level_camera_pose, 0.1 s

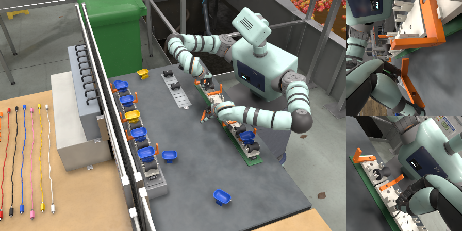R 137 913 1182, 0 100 0, 82 0 58, 0, tips 12 37 104, 18 44 105, 3 42 105. L 129 993 1069, -64 74 19, -28 1 -96, 49, tips 13 2 105, 13 -81 106, 5 -37 56. Base. Camera 1904, -1 68 73, 100 2 0
R534728546500600500582500558000t500500500i500500500m500500500 L532748517436574519472501404049t500500500i500500500m500500500 B500500500

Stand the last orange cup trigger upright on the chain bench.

Rt501504499i500498499m500499499 L532745517451587508483500401034t500487502i500511502m500500499
